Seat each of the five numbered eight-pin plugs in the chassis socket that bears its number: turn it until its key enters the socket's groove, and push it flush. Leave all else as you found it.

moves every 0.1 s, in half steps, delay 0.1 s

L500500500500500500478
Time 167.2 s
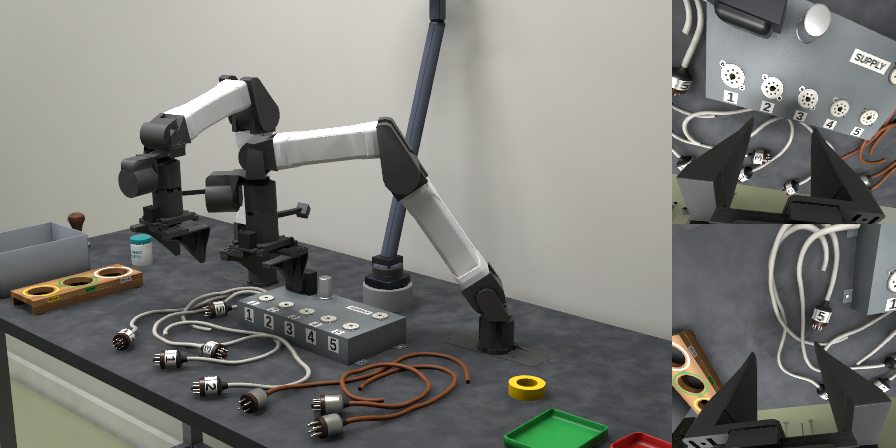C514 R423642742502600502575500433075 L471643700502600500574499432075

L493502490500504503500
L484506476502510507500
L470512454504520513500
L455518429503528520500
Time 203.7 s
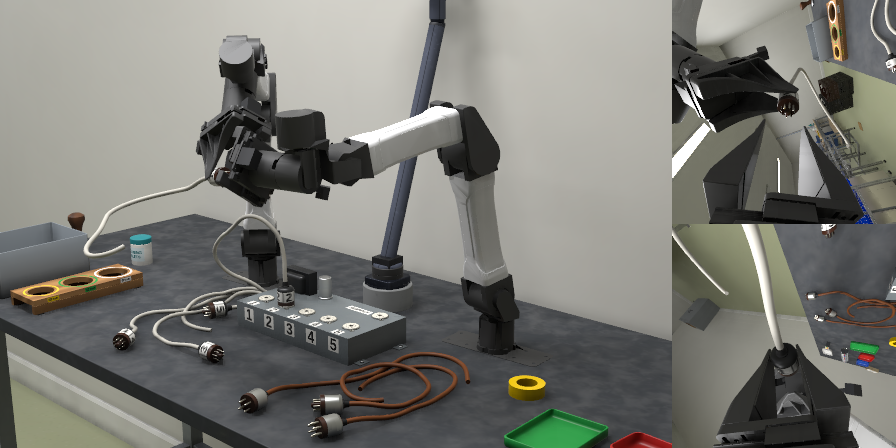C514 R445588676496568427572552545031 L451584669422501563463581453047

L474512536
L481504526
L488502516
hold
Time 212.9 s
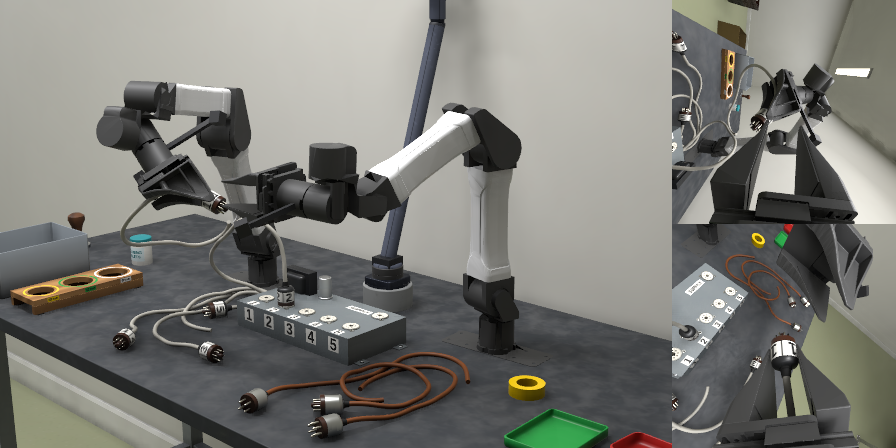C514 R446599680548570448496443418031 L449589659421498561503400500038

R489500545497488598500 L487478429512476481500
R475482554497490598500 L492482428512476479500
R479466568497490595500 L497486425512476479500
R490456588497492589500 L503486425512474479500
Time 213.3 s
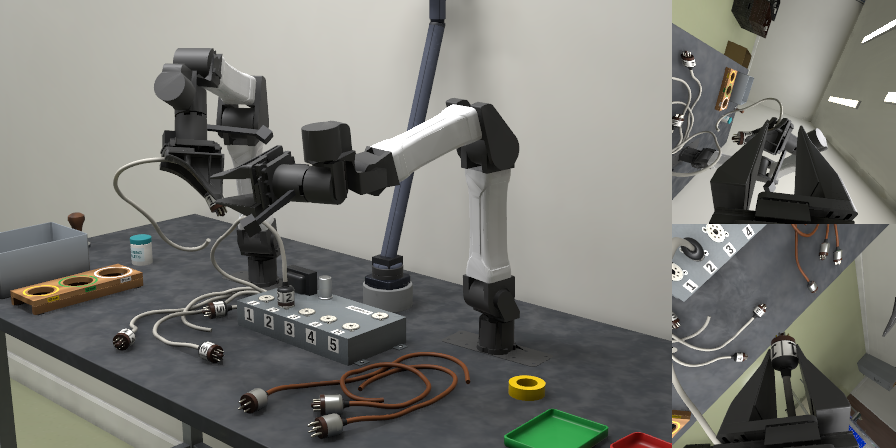C514 R444600689498587451539455419031 L447584645412505548489401491038

R517464603497494567500 L510488426514474477500
R546486608495494537500 L517488428514474477500
R564522601500496511500 L527488432514474477500
R569558589508498497500 L533488437515472476500
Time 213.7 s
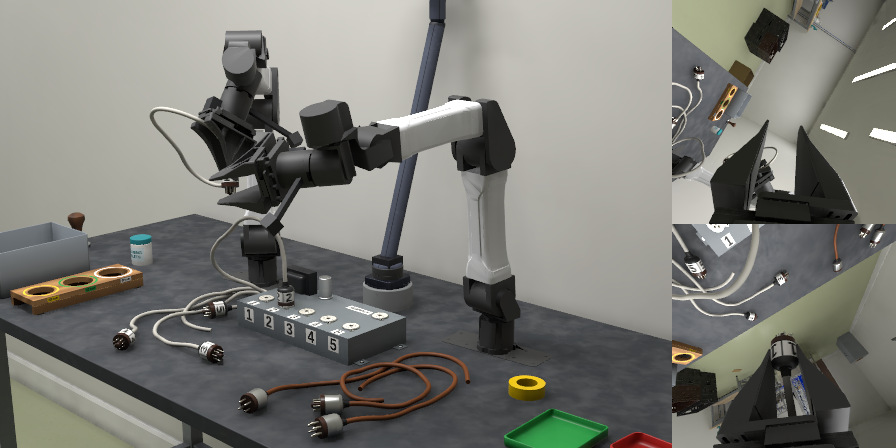C514 R450596709468580448557473423031 L450582631407515533477405480038

R563590570518502493500 L539488443514474474500
R555614550527508495500 L546492447512474476500
R542628535534512502500 L550494451514476477500
R527628521534514508500 L549496461512478479500
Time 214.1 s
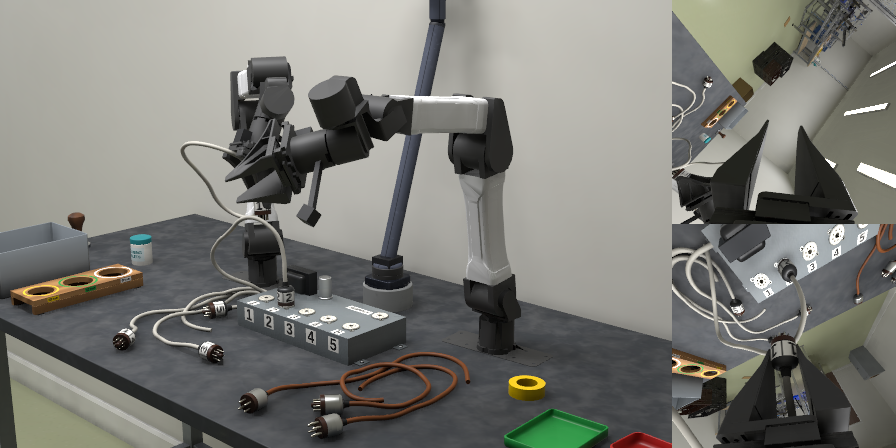C514 R462615722470588462554483418031 L458580620406529518467412466038

R510620507527514509500 L541496472508482483500
R493606490517510508500 L532498484505488489500
R484582485510504507500 L520500491504494493500
R484558485
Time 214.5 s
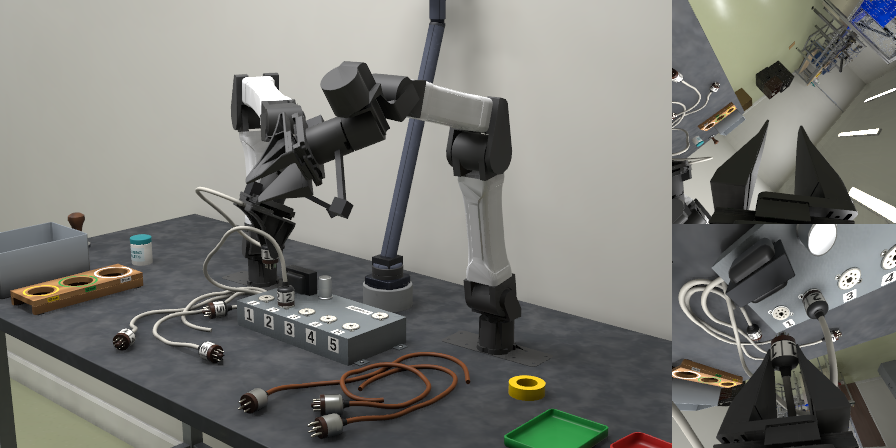C514 R463637722463591479547499412031 L465579616408538510462418457038

R489536492
hold
hold
hold
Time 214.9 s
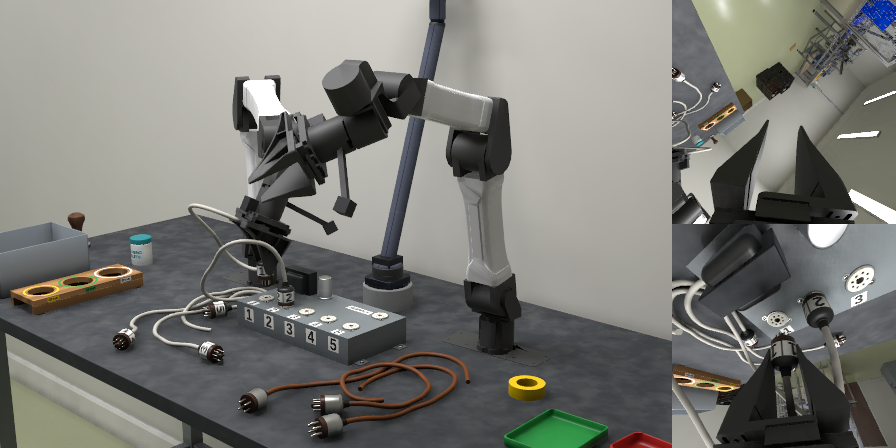C514 R462642720462590479547499412031 L466579616408538510461418457038

hold
hold
hold
hold
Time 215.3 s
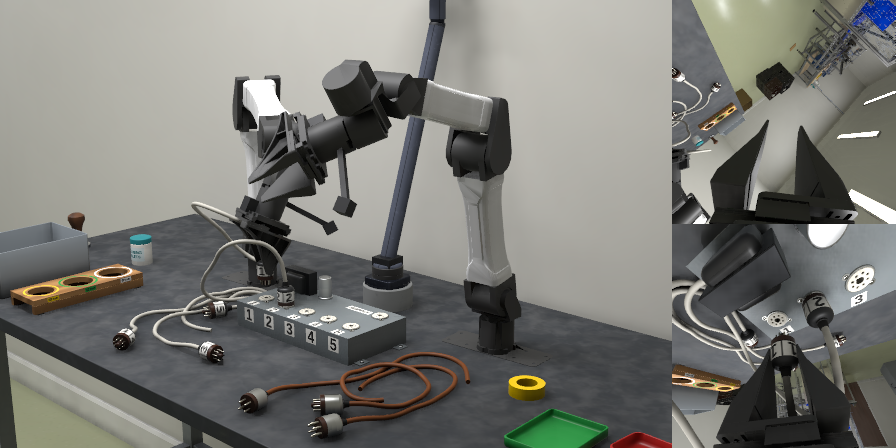C514 R462642720462590479547499412031 L466579616408538510461418457038

hold
hold
hold
hold
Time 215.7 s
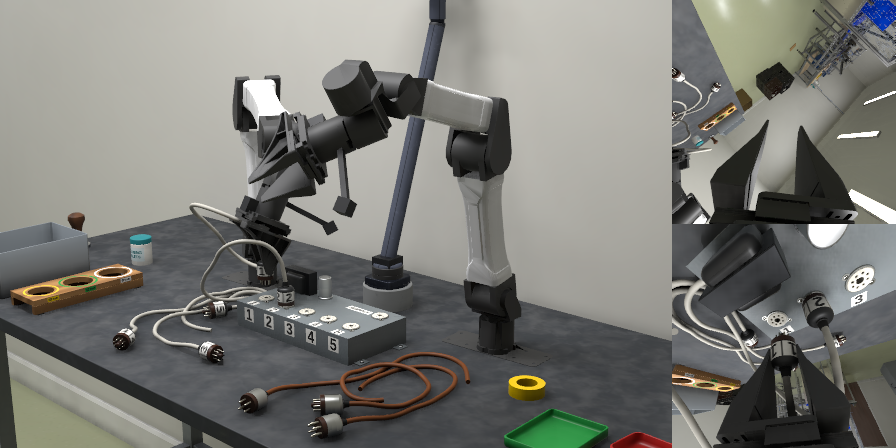C514 R462642720462590479547499412031 L466579616408538510461418457038

hold
hold
R499514507
R500520508506498500500
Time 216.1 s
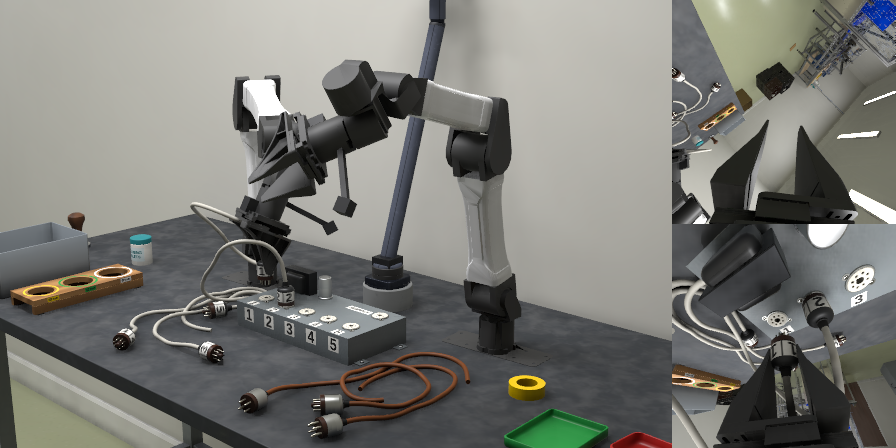C514 R462643720462590479547499412031 L466579616408538510461418457038

R500526508507498498500
R502528507
R503526508506498497500
R500520508
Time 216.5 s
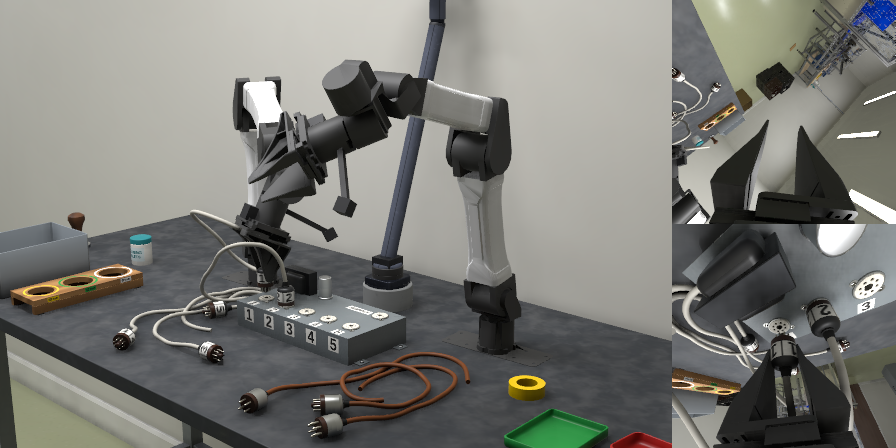C514 R462647720463591480547500412031 L466579616408538510461418457038

R502514507
hold
hold
hold
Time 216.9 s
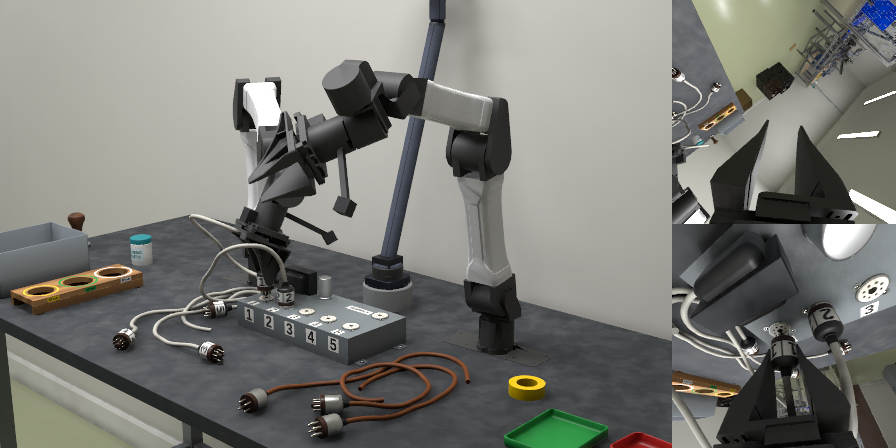C514 R462648720463591480547500412031 L466579616408538510461418457038

R502508510507498498500
R503510511
R504510513507498498500
R503508511507498498500
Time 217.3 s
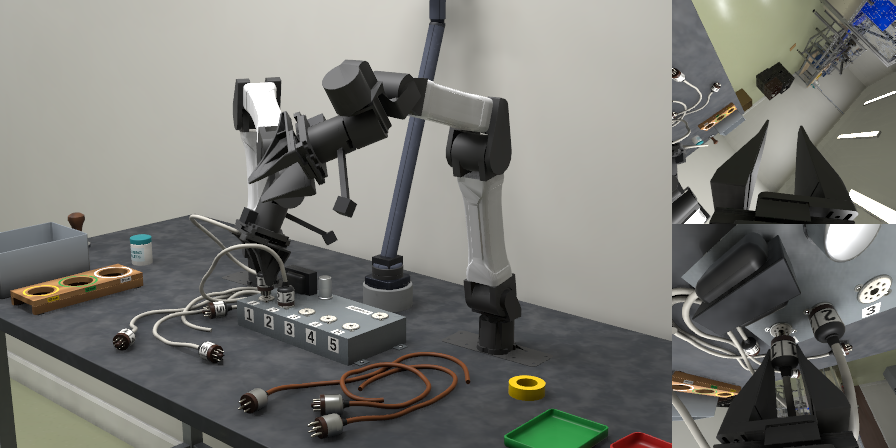C514 R462648720463591481547501412031 L466579616408538510461418457038

hold
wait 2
R502510507
R502512507
R502512507
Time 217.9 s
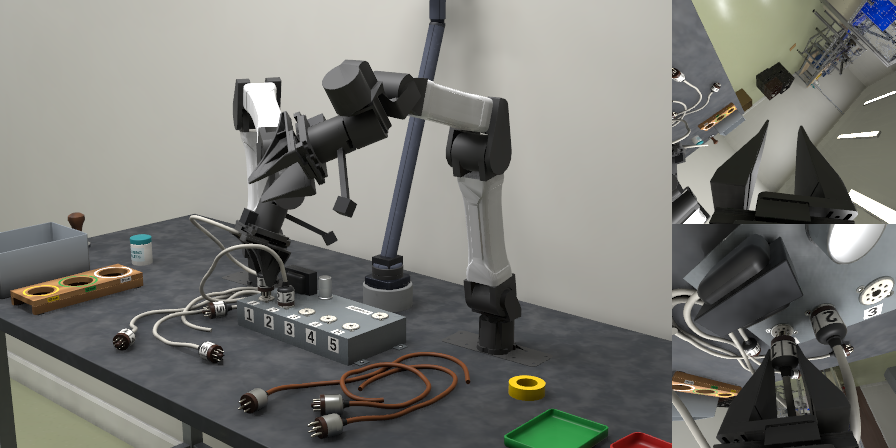C514 R462649721463591482547501412031 L466579616408538510461418457038

R502512510507496498500
R505518515510492498500
R505522521513490498500
R502524527516496498500
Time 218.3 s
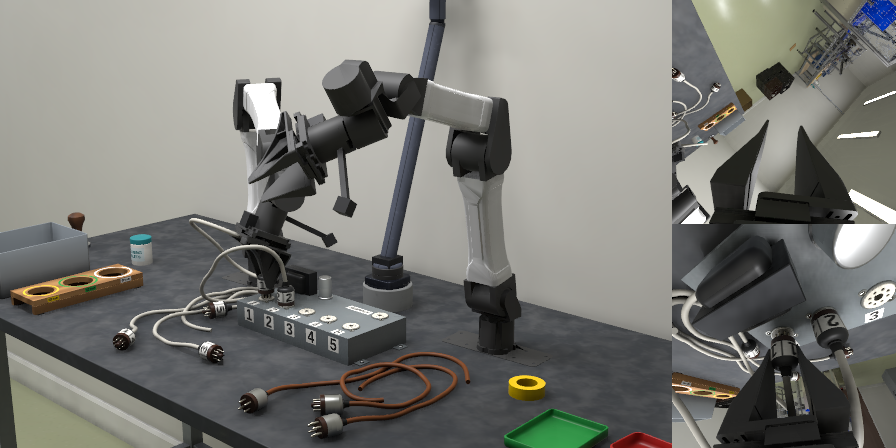C514 R462650721464591481550502413031 L466579616408538510461418457038

R505526530518504498500
R503526531518510498500
R502528532520512497500
R503530534520504497500
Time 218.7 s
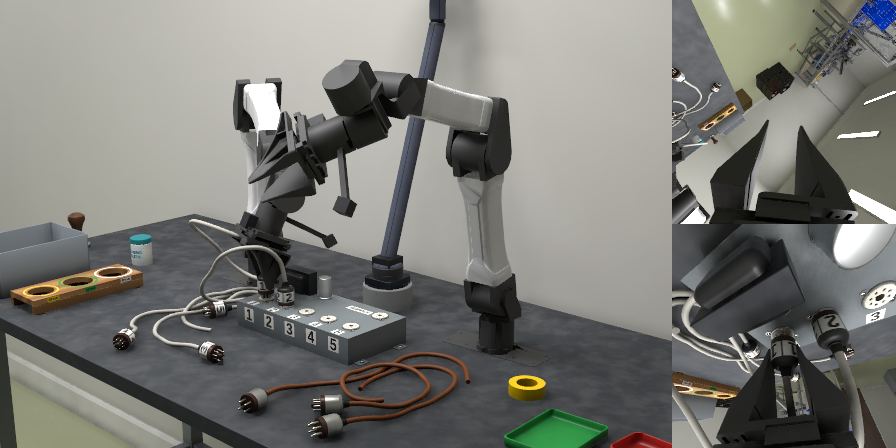C514 R462650721464592483547502412031 L466579616408538510461418457038

R506530534517498497500
hold
R503530534520502497500
R503530534520502497500
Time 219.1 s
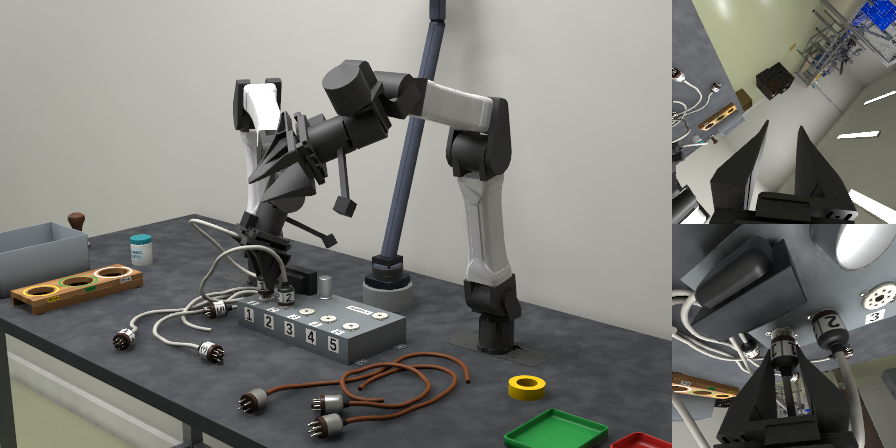C514 R462650721464591482549502413031 L466579616408538510461418457038

hold
hold
R506538542523502497500
R507548551527502495500
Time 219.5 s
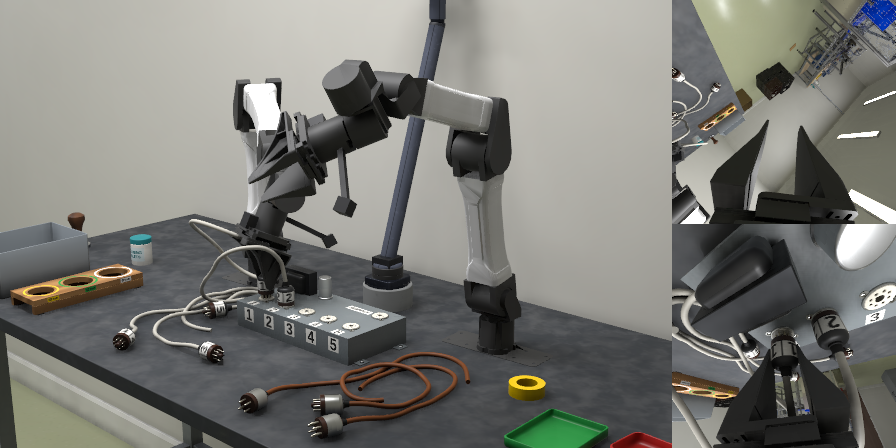C514 R462650721464592482549502413031 L466579616408538510461418457038

R507560562534502494500
R510572579542502494500
R511582592549502492500
R509590603554506491500
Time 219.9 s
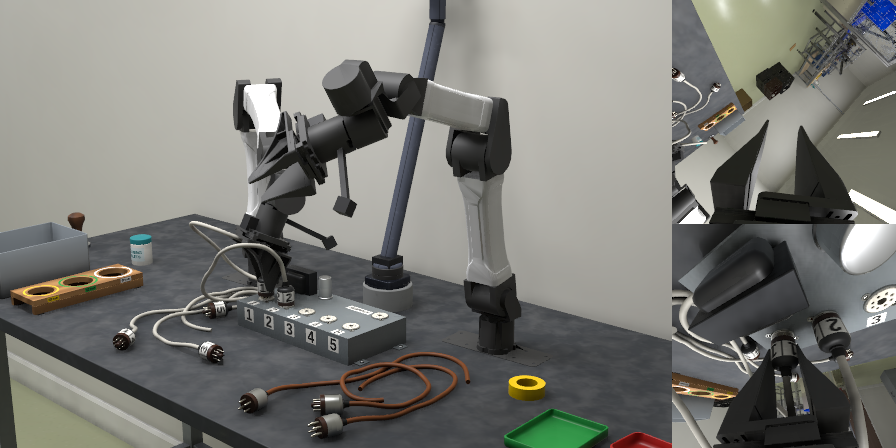C514 R462652721464592483550503413031 L466579616408538510461418457038

R513590610555506492500
R513592619558506492500
R510588619564508492500
R500500500500500500500 L500500500500500500500
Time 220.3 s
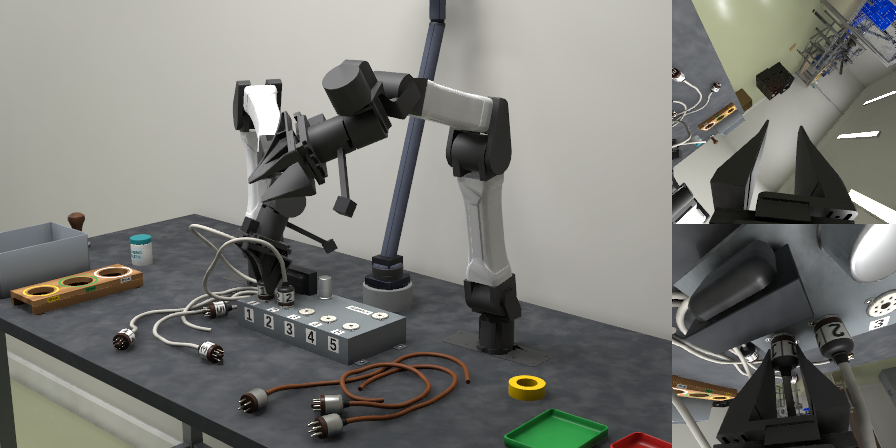C514 R462654722464592483550504414031 L466579616408538510461418457038

hold
hold
hold
hold
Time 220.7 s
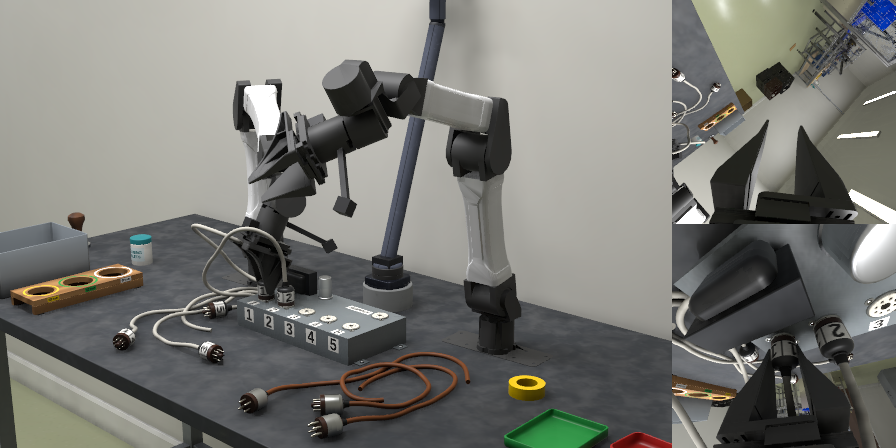C514 R462652721463591480551502414031 L466579616408538510461418457038

hold
R503516517510504498500
R502514518511506497500
R499496501501506499500
R497478486492506500500
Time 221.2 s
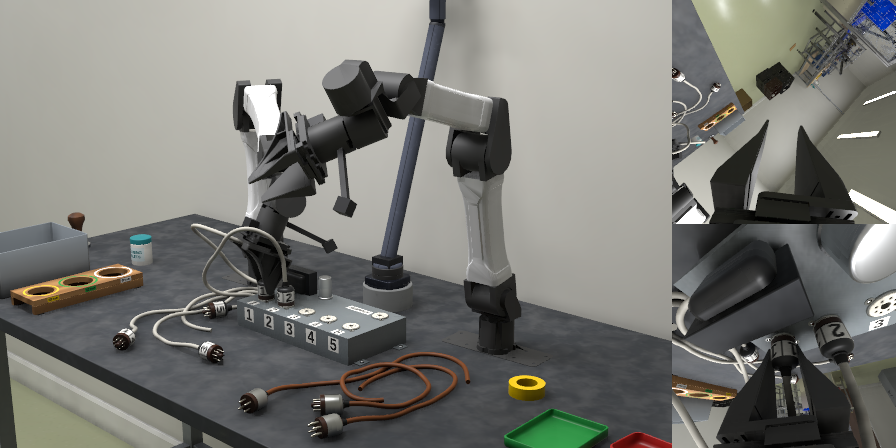C514 R462653721463591481550502413031 L466579616408538510461418457038

R497476483489506500500
R498476484
hold
R497476483
hold
R500484492494506500510
R503504508506506497508
R503516517511504497500
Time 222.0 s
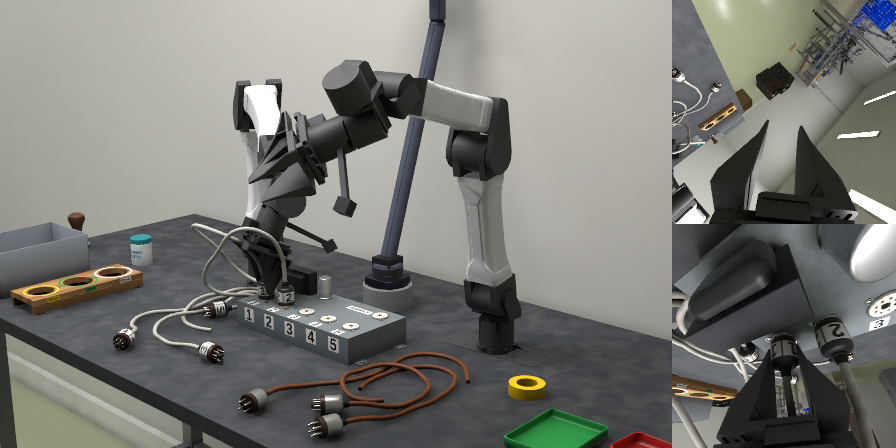C514 R462652721463591481550502413037 L466579616408538510461418457038

R506516511
R503512511508502497500 L500502500500500500514
R504508513 L496506501501500499500
R509502514508502497500 L493512502504498496500
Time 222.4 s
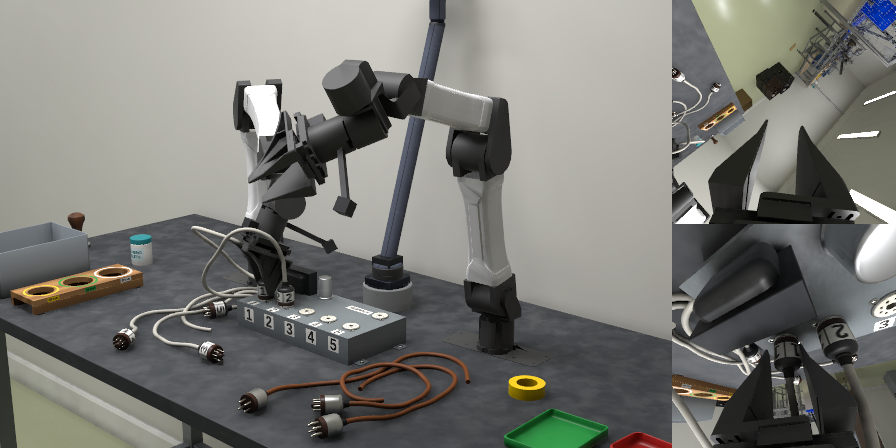C514 R462653722463591483548503413039 L466579616408538511461418457051

R510492515507504498500 L486518506507498493500
R520478525507504498500 L472536517511500488500
R536458543504508496500 L454564530517498480500
R548446566500512492500 L441588541522496471500
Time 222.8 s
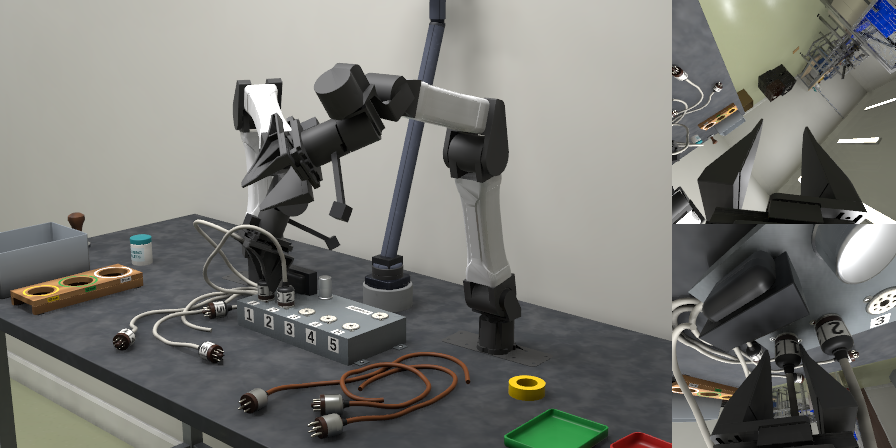C514 R464650723463592484545503411039 L463583618410542512458422453052

R552442587491520489500 L434602551525496466500
R541432570480520483500 L439606560523494464500
R522410527470514476500 L443608570521494461500
R503392489466506475500 L450606577516494460500
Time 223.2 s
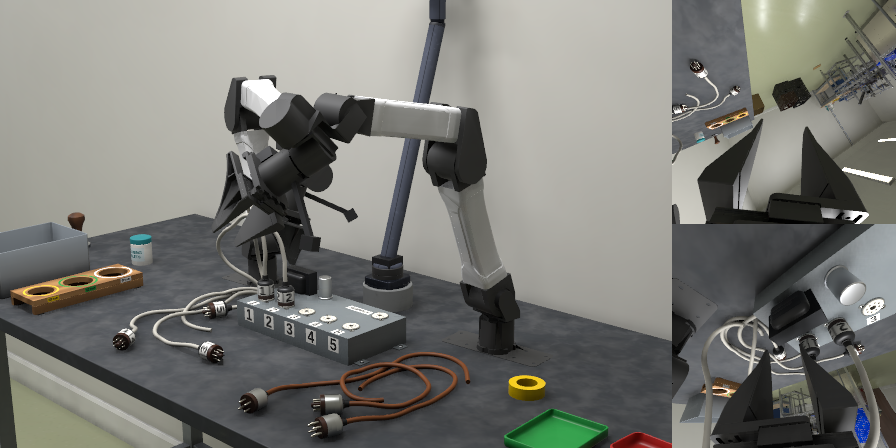C514 R473640737469594484535495407039 L451601627420558517445441441052

R491386472461500479500 L458602581513494460500
R483390475463498484500 L465602588509494459500
R478400482466496489500 L470600591505494460500
R480416489472496492500 L476600597501494459500
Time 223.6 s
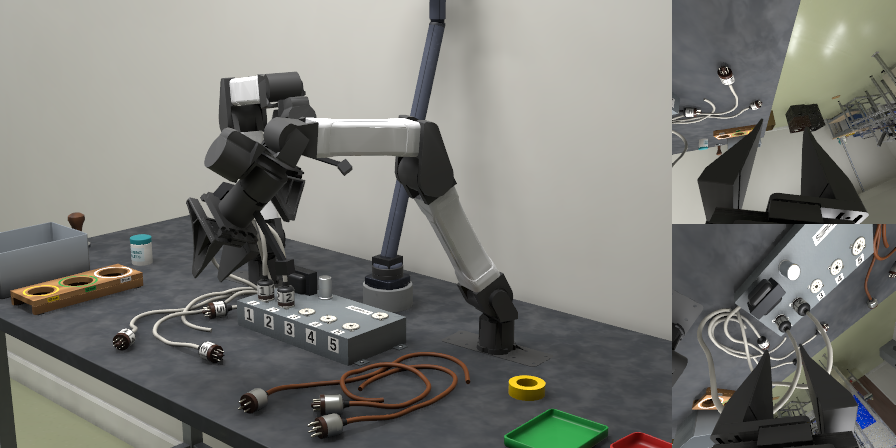C514 R472618733483590460531467411039 L442622643438576521434464434052

R486440497479498496500 L485600602498494459500
R493466502487500499500 L493594599494494463500
R496484501 L503582589492494468500
L507566573491496475500
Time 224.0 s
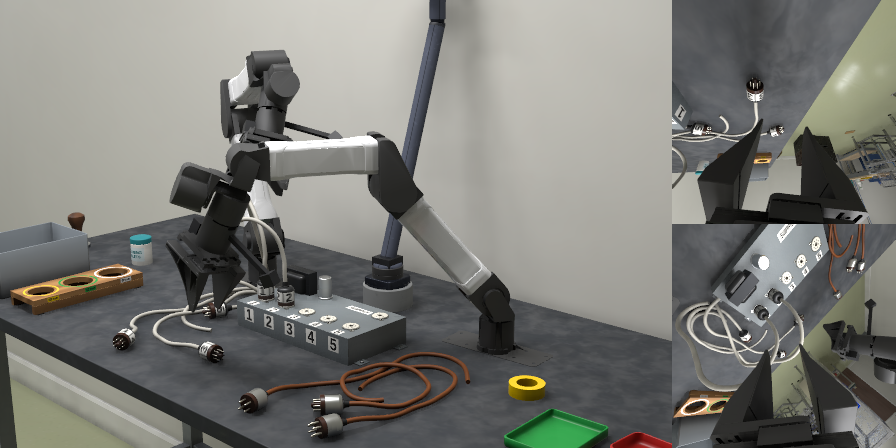C514 R470606731487584447531453418039 L439641663459590517430482431052

L505546549493498482500
L503528531494500489500
L502516516
hold
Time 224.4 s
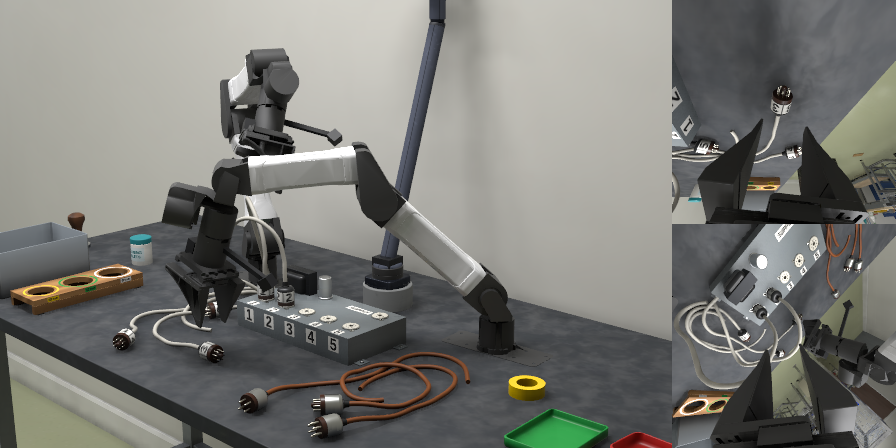C514 R469605731486583446531452418039 L440651674471595512429487431052

hold
hold
hold
L500512500500498497495
L497520503
